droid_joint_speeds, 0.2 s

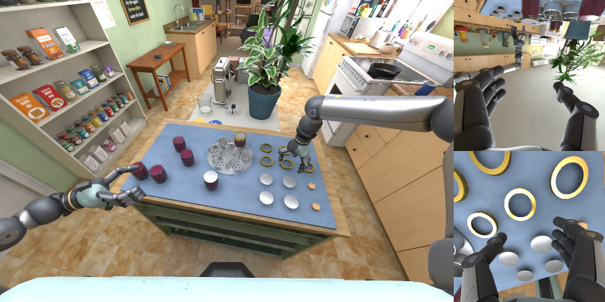R joints 104 39 -125 87 -65 12 -101, 579 -302 966, -1 -1 -100, -54 -84 1, 79, tips 0 -49 145, 23 48 147, 0 48 147, -23 47 147. L joints 78 105 -121 120 15 52 -30, 390 301 1115, 44 -90 -2, 90 44 1, 84, tips 0 51 145, 23 -50 147, 0 -50 147, -23 -50 147. Torso joints 819. Base. Camera 133 2 1544, 67 1 -74, 1 -100 0

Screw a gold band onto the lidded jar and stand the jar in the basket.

[-0.11, 0.19, -0.06, -0.50, 0.01, 0.11, -0.64, 0.37, 0.000, 0.000, 0.000, 0.000, 0.000, 0.000, 0.000, 0.000, 0.000, 0.000, 0.000, 0.000, 0.00, 0.00, 0.00, 0.00, 0.00, 0.00, 0.00, 0.33, 0.000, 0.000, 0.000, 0.000, 0.000, 0.000, 0.000, 0.000, 0.000, 0.000, 0.000, 0.000, -0.002, 0.000, 0.000, 0.00]
